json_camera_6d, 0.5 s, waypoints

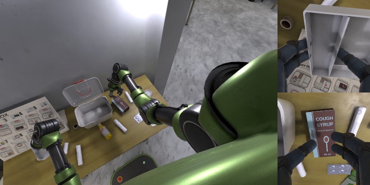R -166 18 954, 0 54 84, 72 -58 38, 24, tips 0 -21 146, 12 20 146, -12 20 147. L -515 277 742, -26 32 91, -66 63 -41, 39, tips 0 28 145, 12 -29 146, -12 -29 146. Base. Camera 946, 0 -54 -84
{"right": {"position": [-0.166, 0.018, 0.954], "rotation": [-0.694, -0.605, 0.389, 0.720, -0.582, 0.379], "gripper": 0.024, "thumb": [0.000, -0.021, 0.146], "index": [0.012, 0.020, 0.146], "middle": [-0.012, 0.020, 0.147]}, "left": {"position": [-0.515, 0.277, 0.742], "rotation": [0.708, 0.704, -0.049, -0.658, 0.634, -0.407], "gripper": 0.039, "thumb": [0.000, 0.028, 0.145], "index": [0.012, -0.029, 0.146], "middle": [-0.012, -0.029, 0.146]}, "base": [0.000, 0.000, 0.000]}

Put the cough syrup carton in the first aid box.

{"right": {"position": [-0.149, 0.073, 0.995], "rotation": [-0.694, -0.606, 0.389, 0.720, -0.581, 0.380], "gripper": 0.090, "thumb": [0.000, -0.054, 0.146], "index": [0.012, 0.053, 0.147], "middle": [-0.012, 0.053, 0.147]}, "left": {"position": [-0.515, 0.277, 0.742], "rotation": [0.708, 0.704, -0.049, -0.658, 0.633, -0.408], "gripper": 0.025, "thumb": [0.000, 0.020, 0.143], "index": [0.012, -0.022, 0.145], "middle": [-0.012, -0.022, 0.145]}, "base": [0.000, 0.000, 0.000]}
